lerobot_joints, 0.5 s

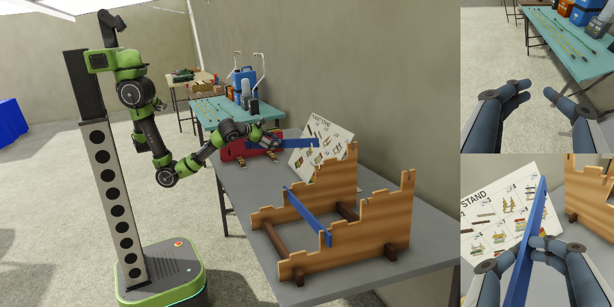R joints 31 5 124 47 -68 85, 598 -433 227, 76 -38 -53, -55 -81 -21, 2, tips 0 -23 146, 12 -4 135, -12 -4 134. L joints 82 6 137 59 -99 79, 282 647 272, 44 69 -57, 85 -53 0, 19, tips 0 18 146, 12 -18 146, -12 -17 147. Torso joints 518. Base. Camera -17 -1588 692, 30 89 -35, 93 -36 -12
{"right_j1.pos": 31.0, "right_j2.pos": 4.6, "right_j3.pos": 123.7, "right_j4.pos": 46.8, "right_j5.pos": -68.5, "right_j6.pos": 85.1, "right_grip.pos": 2, "right_thumb_x.pos": 0.0, "right_thumb_y.pos": -22.7, "right_thumb_z.pos": 145.9, "right_index_x.pos": 11.5, "right_index_y.pos": -3.6, "right_index_z.pos": 134.8, "right_middle_x.pos": -11.5, "right_middle_y.pos": -3.7, "right_middle_z.pos": 134.3, "left_j1.pos": 82.1, "left_j2.pos": 5.6, "left_j3.pos": 137.1, "left_j4.pos": 58.9, "left_j5.pos": -99.3, "left_j6.pos": 79.0, "left_grip.pos": 15, "left_thumb_x.pos": 0.0, "left_thumb_y.pos": 18.1, "left_thumb_z.pos": 145.6, "left_index_x.pos": 11.5, "left_index_y.pos": -17.6, "left_index_z.pos": 146.2, "left_middle_x.pos": -11.5, "left_middle_y.pos": -17.5, "left_middle_z.pos": 146.9, "t1.pos": 518.1, "forward.pos": 0.0, "left.pos": 0.0, "turn_left.pos": 0.0}

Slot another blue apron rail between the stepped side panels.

{"right_j1.pos": 40.9, "right_j2.pos": 15.9, "right_j3.pos": 116.0, "right_j4.pos": 42.7, "right_j5.pos": -68.3, "right_j6.pos": 90.8, "right_grip.pos": 0, "right_thumb_x.pos": 0.0, "right_thumb_y.pos": 6.2, "right_thumb_z.pos": 133.3, "right_index_x.pos": 11.5, "right_index_y.pos": -19.5, "right_index_z.pos": 122.2, "right_middle_x.pos": -11.5, "right_middle_y.pos": -19.5, "right_middle_z.pos": 121.7, "left_j1.pos": 82.1, "left_j2.pos": 5.6, "left_j3.pos": 137.1, "left_j4.pos": 58.9, "left_j5.pos": -99.3, "left_j6.pos": 79.0, "left_grip.pos": 15, "left_thumb_x.pos": 0.0, "left_thumb_y.pos": 18.1, "left_thumb_z.pos": 145.7, "left_index_x.pos": 11.5, "left_index_y.pos": -17.7, "left_index_z.pos": 146.2, "left_middle_x.pos": -11.5, "left_middle_y.pos": -17.4, "left_middle_z.pos": 147.0, "t1.pos": 518.1, "forward.pos": -0.2, "left.pos": -0.2, "turn_left.pos": 0.0}
